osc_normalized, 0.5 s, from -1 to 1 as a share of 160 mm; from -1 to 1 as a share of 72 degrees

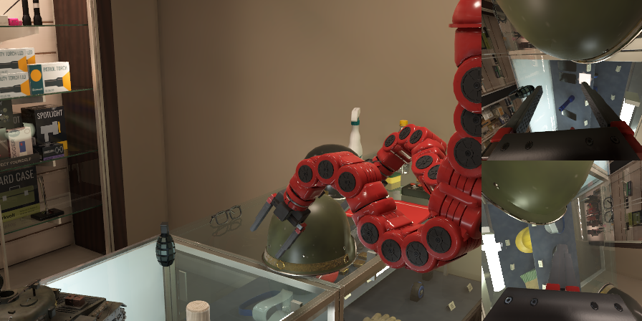R 636 -264 1049, 58 25 -77, 81 -22 54, 0. L 636 111 1062, 58 1 -81, -81 -3 -58, 80. Camera -171 1182 1577, 62 -75 -23, -77 -63 -2

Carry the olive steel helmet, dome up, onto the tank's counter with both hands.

[-0.029, 0.029, -0.064, 0.002, 0.006, 0.006, 1.00, -0.033, -0.023, -0.004, 0.030, 0.004, -0.016, -1.00]
